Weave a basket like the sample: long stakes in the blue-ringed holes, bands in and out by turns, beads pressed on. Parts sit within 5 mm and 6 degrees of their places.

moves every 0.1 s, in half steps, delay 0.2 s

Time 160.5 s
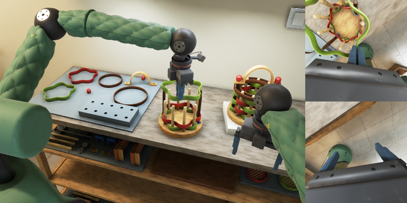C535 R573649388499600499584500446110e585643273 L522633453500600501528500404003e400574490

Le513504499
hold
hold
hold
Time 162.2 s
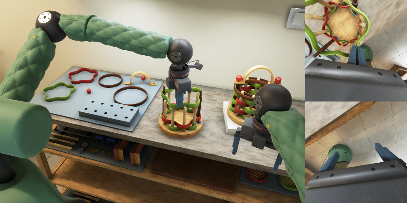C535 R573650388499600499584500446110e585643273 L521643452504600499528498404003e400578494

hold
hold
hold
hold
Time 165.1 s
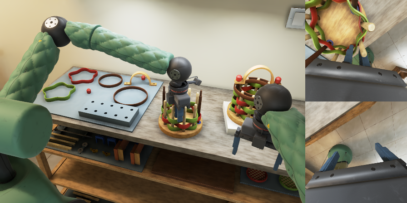C535 R573650388499600499584500446110e585643273 L522658453504600499528499404018e402584496

L486406503500498500500e489472484
L470438514500492500500e476484496
L450470525500486500510e461492508
L426494540500480500500e438498519
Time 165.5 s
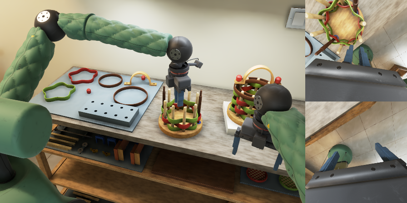C535 R573649388499600500584500446110e585643273 L521639453504600500528499404018e398576493

L410508551500474500500e419504526
L400518562500472500500e411512528
L403518566499472502500e412514526
L406518568499472502500e414516523
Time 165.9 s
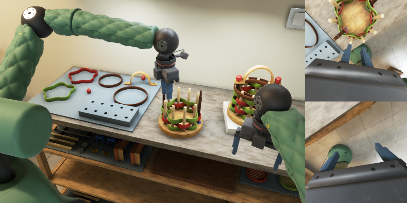C535 R573650388499600499584500446110e585643274 L508637460504600500541499409028e384575496

L408518569499470502500e413518520
L408520569499472502500e413520517
L409518570499472502500e415522514
L408516572502472501500e416524512
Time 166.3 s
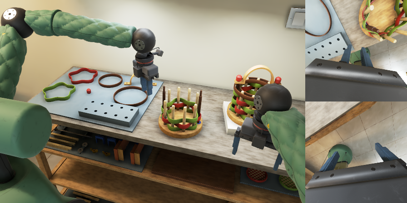C535 R573649388499600499584500446110e585643273 L488641474503600500559498419028e363577500

L407518573502472501500e417528511
L409518575499472502500e416530508
L412520574499472502500e423530505
L411518576500470500500e422532502
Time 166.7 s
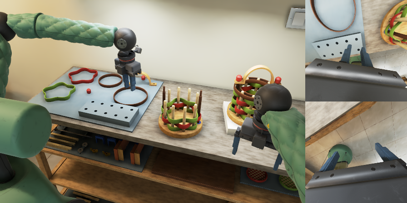C535 R573649388499600499584500446110e585643273 L470645489503600501574498432028e343581503

L413516572500472500500e426532500
L409518575501472503500e427536498
L411518576501472503500e431534496
L415518573500472500500e434536495
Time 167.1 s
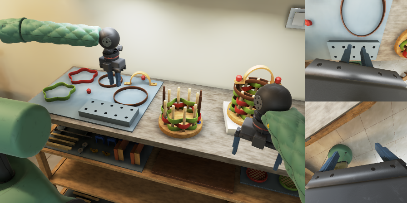C535 R573649388499600499584500446110e585643273 L452649505503600500586498449028e324588502

L411518576500470500500e435538494
L411518576499472502500e439538494
L411518576501472503500e445538493
L412520574502472501500e446538491
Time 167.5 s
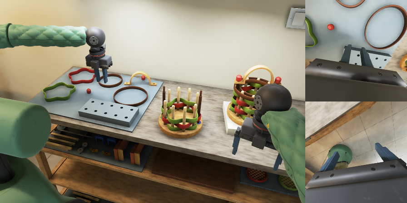C535 R573649388499600499584500446110e585643273 L434654520502600500595498467028e308595501

L411520576502470501500e447538490
L411518576500472500500e450554496
L412518574499472502500e455562500
L409520575499472502500e459556497
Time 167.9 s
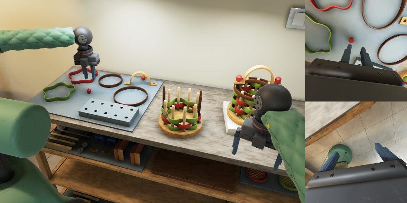C535 R573649388499600499584500446110e585643273 L416658536501600500599499487028e295603498

L412518574502472501500e465538492
L411518571502472501500e469530489
L416518567502472501500e473526490
L436520551500480500500
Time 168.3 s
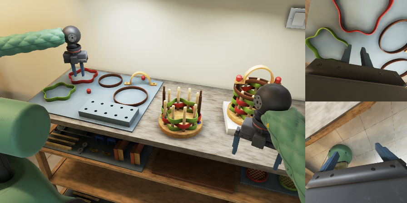C535 R573649388499600499584500446110e585643273 L398662552500600500600500507028e285614496

L458524532500486500500
L479520515
L492514505
hold
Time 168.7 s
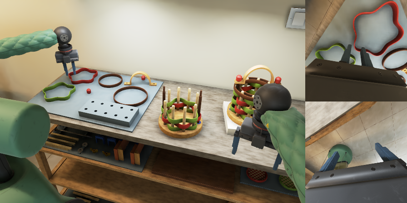C535 R573649388499600499584500446110e585643273 L385667563500600500597500523028e279620494

hold
hold
hold
L499498497
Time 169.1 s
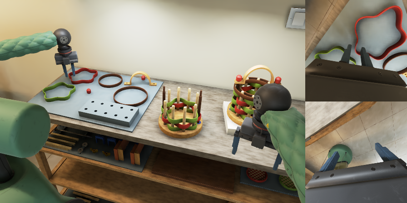C535 R573649388499600499584500446110e585643273 L384670564500600500597500524028e278621494

L502498497
hold
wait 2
L499508497
L499520497
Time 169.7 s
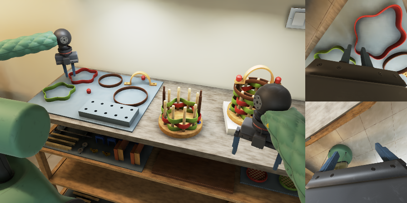C535 R573649388499600499584500446110e585643273 L384670564500600500597500524028e279621494

L499530497e505522510
L498528499e505522510
L497518498e506514509
Le507504507
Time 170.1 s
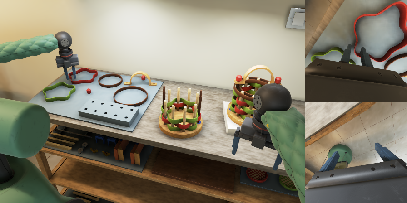C535 R573649388499600499584500446110e585643273 L385674563500600500597500523028e278623494

hold
L498496499500500500472
hold
hold
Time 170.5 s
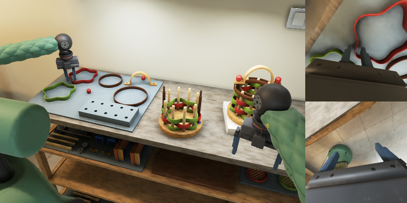C535 R573649388499600499584500446110e585643273 L384676563500600500597500523028e278625495

hold
hold
hold
L499482497
L501462498
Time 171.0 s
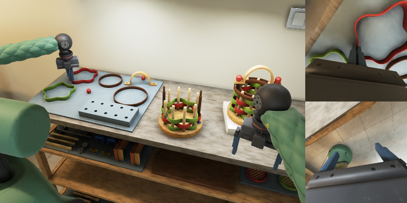C535 R573649388499600499584500446110e585643273 L384676563500600500597500523003e278625495

L506442494
L513436487500498500500
L533440471502496501500
L553454455500494500500e535464513
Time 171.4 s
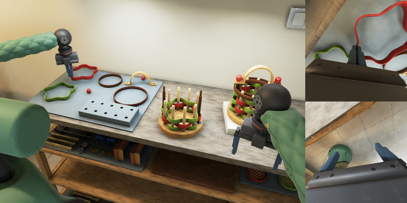C535 R573649388499600499584500446110e585643273 L385668563500600500597500524003e278624495

L571464441500492500500e542458515
L579468432500490500500e547460519
L587466428500490500500e554458520
L587468428498490499500e558456521
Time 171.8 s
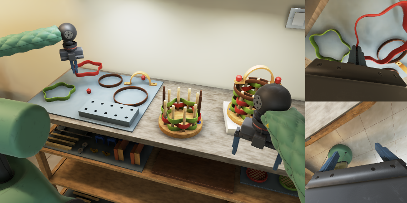C535 R573649388499600499584500446110e585643273 L397659553500600500596500528003e283617496

L586468429498490499500e561458520
L584468428500490500500e565454518
L583470430500490500500e568454516
L584468428501490498500e571454515
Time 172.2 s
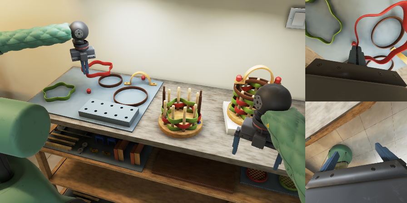C535 R573649388499600499584500446110e585643273 L415653539499600500594501535003e294609500

L584468428499490497500e577454514
L585468431499492497500e578454512
L586468429498492499500e583452508
L584468428500490500500e587452506
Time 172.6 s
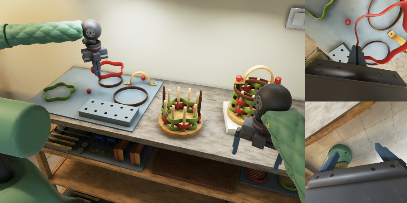C535 R573649388499600499584500446110e585643273 L433647524500600500591500542003e307599502

L583468430500490500500e586454503
L583468430501490498500e590456501
L583468430499490497500e592456498
L586468429498490499500e594458494
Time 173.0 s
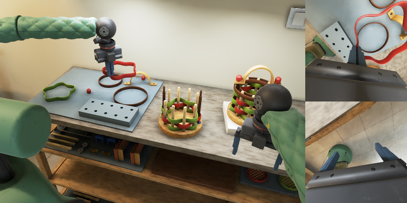C535 R573650388499600499584500446110e585643273 L451641510499600500588501548003e323588502

L583468430500490500500e596460491
L584470428500490500500e599460487
L583468430501490498500e596462484
L583468430499490497500e598464480
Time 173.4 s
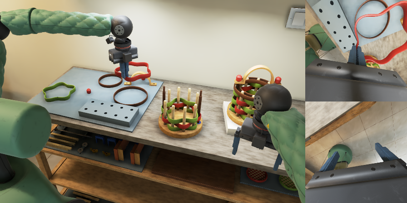C535 R573650388499600499584500446110e585643273 L469635495499600500584501554003e341579500

L587472428499490497500e603466476
L587476428500490500500e604470475
L587484428500490500500e606476473
L584488428501490498500e603480469
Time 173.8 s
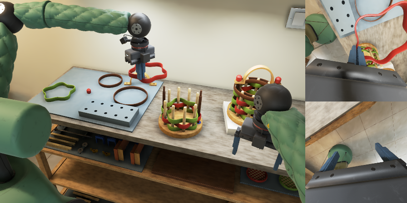C535 R573649388499600499584500446110e585643273 L487629481499600500580501560003e359570495

L586488429501490498500e604484467
L588488426501490498500e608486462
L588490426498490499500e607488460
L581492431498490499500e600492460
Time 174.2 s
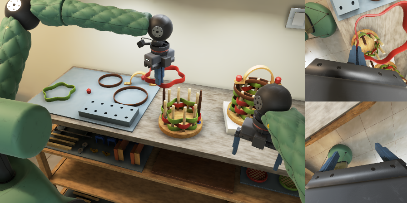C535 R573649388499600499584500446110e585643273 L505627466499600500575500566003e378564488

L562500447501492498500
L539510466501496498500
L517514485
L503512495498498499500
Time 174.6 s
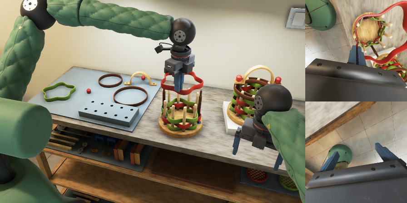C535 R573650388499600499584500446110e585643274 L521627453499600500571500570003e396561480

hold
hold
hold
hold
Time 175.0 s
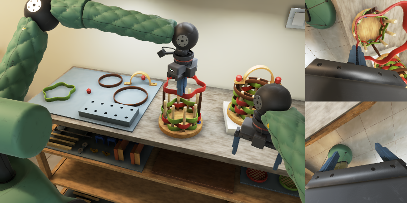C535 R573649388499600499584500446110e585643274 L523630452500600499570501571003e399562480

hold
L494498501
hold
L494496501
L496496500
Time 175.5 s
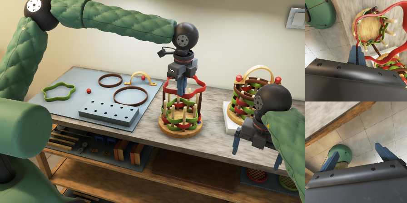C535 R573649388499600499584500446110e585643273 L523630452499600500570501571003e399562480

hold
hold
L497504501
L497514501
L497522501
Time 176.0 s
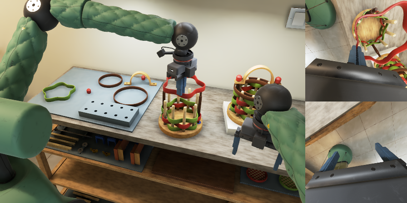C535 R573649388499600499584500446110e585643273 L522630452500600500570501571003e399562480

L496526500
L496528500e516512505
L496530500e517512504
L496530500
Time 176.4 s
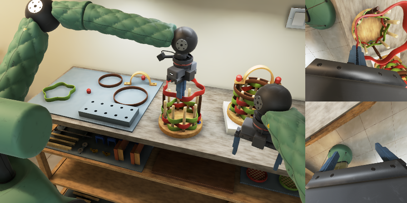C535 R573650388499600499584500446110e585643274 L522634452499600500570501571003e399564481

L496530500
L497524501
L497516501
L498508499
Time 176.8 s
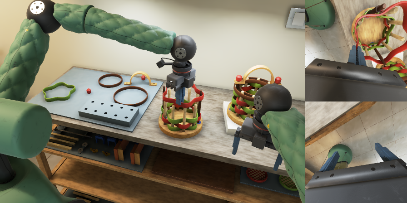C535 R573649388499600499584500446110e585643274 L522641452499600500570501571003e400565482

hold
hold
hold
L496508500
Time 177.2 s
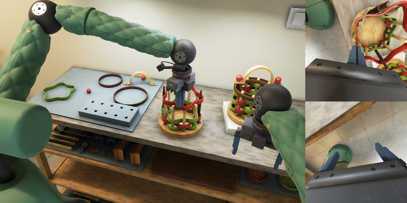C535 R573649388499600499584500446110e585643274 L522644452499600500570501571003e401566483

L496522500
L496542500
L498552499e523520508
L498548499
L497532498501500498515
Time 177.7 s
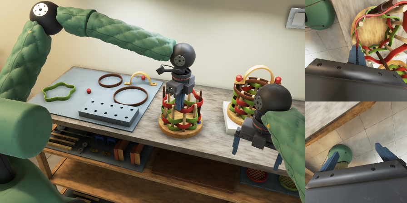C535 R573649388499600499584500446110e585643274 L522648452500600500570501571003e401568484

L497516498
hold
L497496501
hold
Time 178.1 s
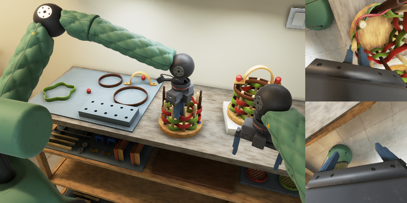C535 R573650388499600499584500446110e585643273 L522656452500600500570500571018e403570485

hold
L498480499
L498460499
L497430501
L496410500e496480483
